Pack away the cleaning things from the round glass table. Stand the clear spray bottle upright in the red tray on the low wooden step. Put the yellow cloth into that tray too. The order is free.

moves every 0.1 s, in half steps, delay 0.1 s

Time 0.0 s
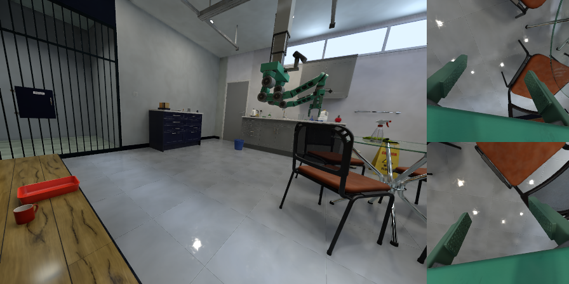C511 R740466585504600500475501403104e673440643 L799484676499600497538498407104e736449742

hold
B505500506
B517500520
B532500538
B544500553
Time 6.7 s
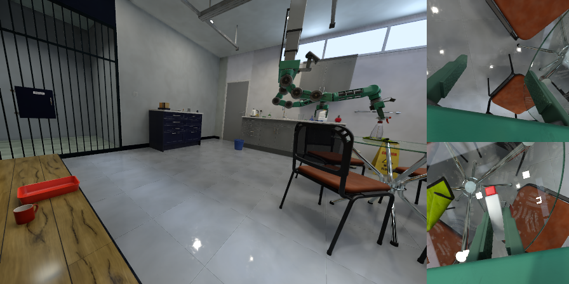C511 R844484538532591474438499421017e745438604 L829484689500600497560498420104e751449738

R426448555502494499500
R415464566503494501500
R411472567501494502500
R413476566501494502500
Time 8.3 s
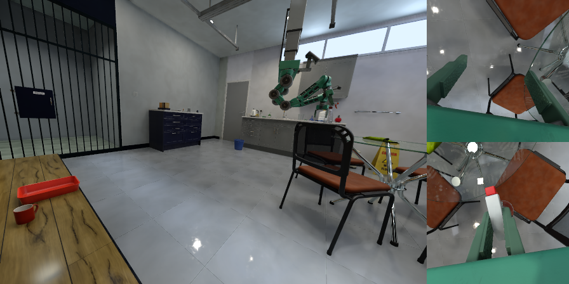C511 R777460589535591479450500413017e692462637 L829484689500600497560498420104e752448738

hold
R500500500
hold
hold
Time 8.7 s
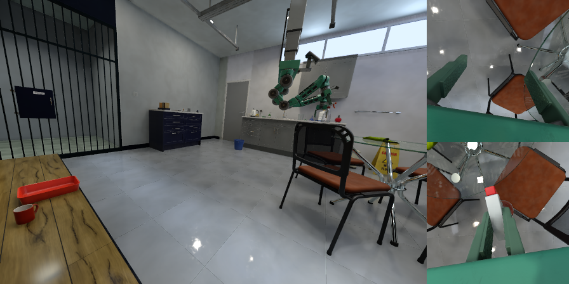C511 R775460590535591480450500413017e689462639 L829484689500600497560498420104e751449738

hold
hold
hold
B499501496
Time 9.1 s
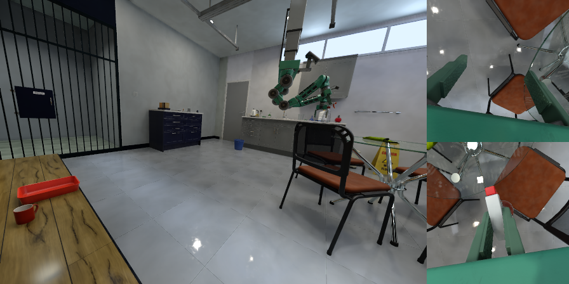C511 R775460590535592480450500413017e689462639 L829484689500600497560498420104e751449738

B499503488
B498505480
B498506472
B497508463
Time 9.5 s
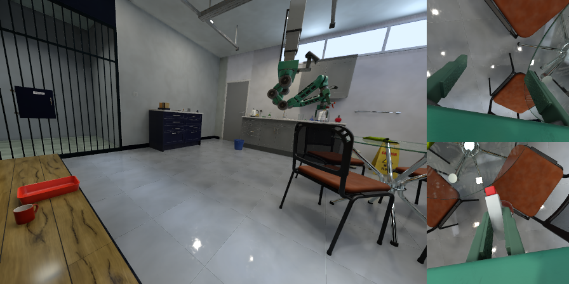C511 R772460589534592479448500415017e688462641 L829484687500600497557498418104e753449738

B496510456
B496511449
B496513443
B495514437
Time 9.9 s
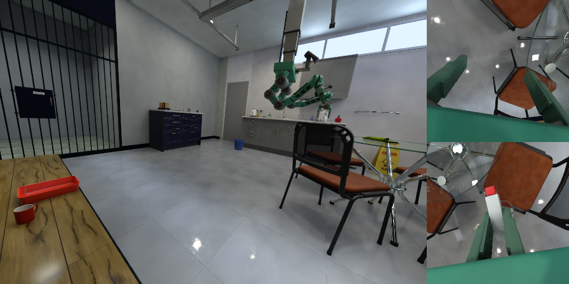C511 R758460587531592475437500422017e681462648 L827484676499600498546498411104e758449736

B495516431
B495516427
B495517422
B494518420
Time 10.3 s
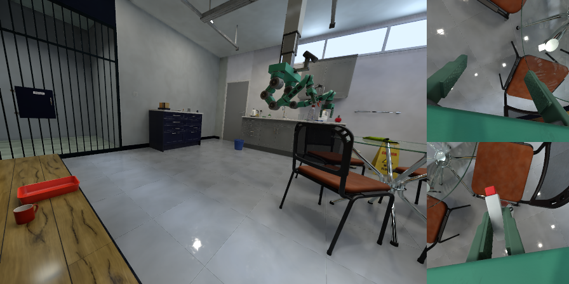C511 R733460586525591468421500439017e673462662 L821484657499600498525498403104e766448732

B494519419
B494519417
B494519416
B494519415
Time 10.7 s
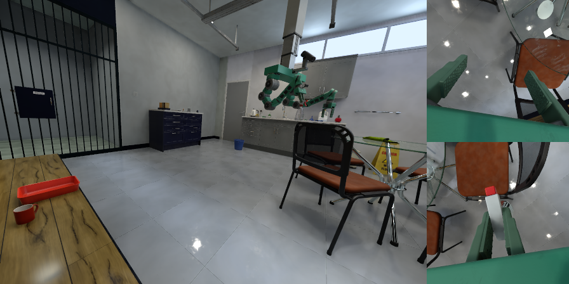C511 R707460592516591463409500460017e668462680 L809484640498600498500498400104e775448726

B494519417
B494518419
B495517424
B495516427
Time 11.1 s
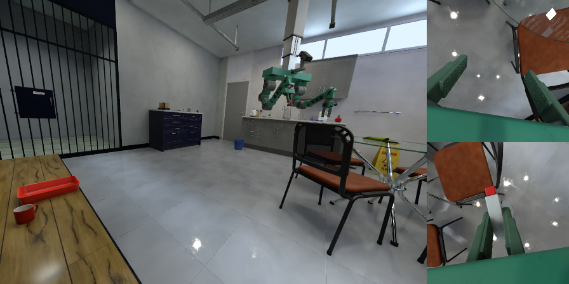C511 R683460604507591460401500483017e666462699 L794484625498600499476498403104e782448717

B495515431
B495514436
B495513443
B496512449
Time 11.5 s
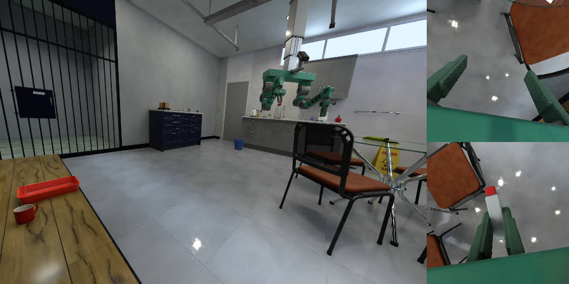C511 R666460618499591460400500503017e669462715 L779484617498600499457498410104e786448708

B497510455
B497508463
B497507471
B498505479
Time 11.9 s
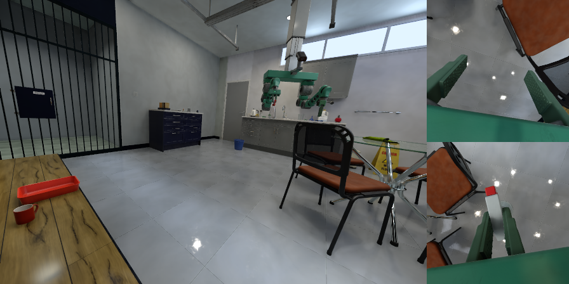C511 R658460627494591460401500515017e673462725 L770484613498600499447498415104e787449703

B499503487
B500501495
hold
hold
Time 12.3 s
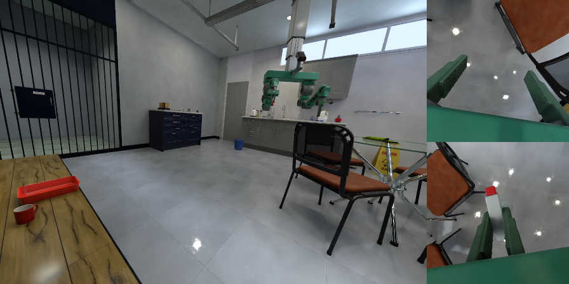C511 R655460631492591460402500519017e674462728 L766484612498600499443498418104e788449701

hold
L504500499500500500496
L524504496497502499500
Re500498500 L552510490497504497500e509520501
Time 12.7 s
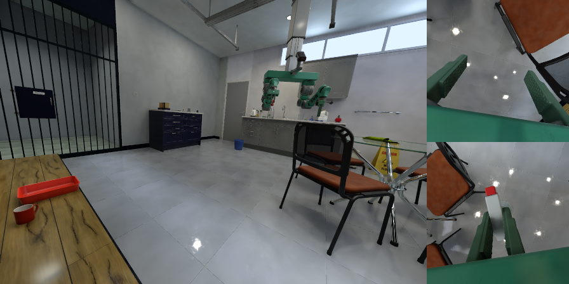C511 R655460631492592460402500519017e674462728 L767484612498600499443498418104e788449701

L581516484496504495500
L603518479494506494500
L617518476491506493500
L623522476493508492500
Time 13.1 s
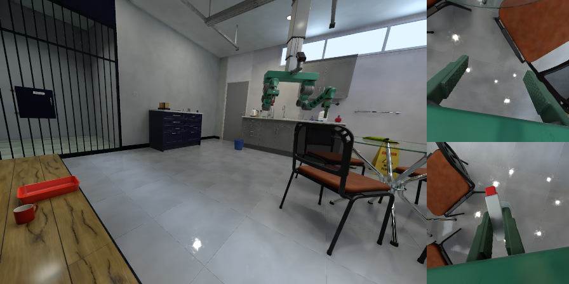C511 R655460631492591460402500519017e674462728 L785488608501600495440497420100e790453701

L625522476493508492500
L623522476490508491500
L623520476490508491500
L623522476492508490500
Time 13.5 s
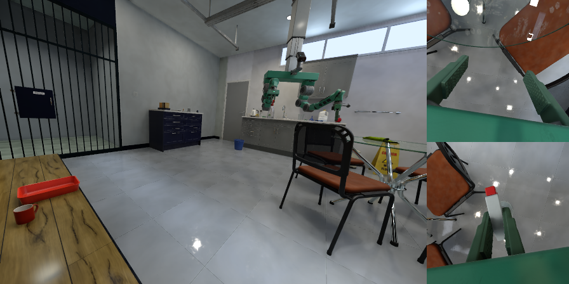C511 R655460631492591460402500519017e674462728 L810492603506599490435496424100e795457700

L624520474492506490500
L624522474492506490500
L625522476492508490500
L623520476493508492500
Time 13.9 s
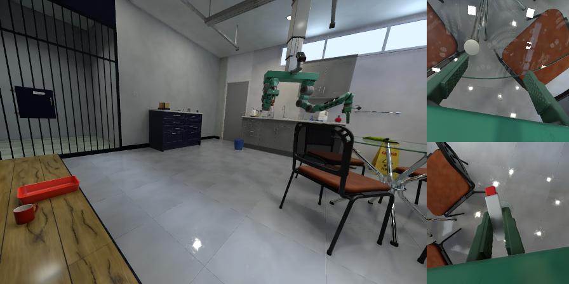C511 R655460631492591460402500519017e674462728 L833496599510598485432496427100e800460696

L622520474492508490500
L624520474492506490500
L622522474492506490500
L622520474492508490500
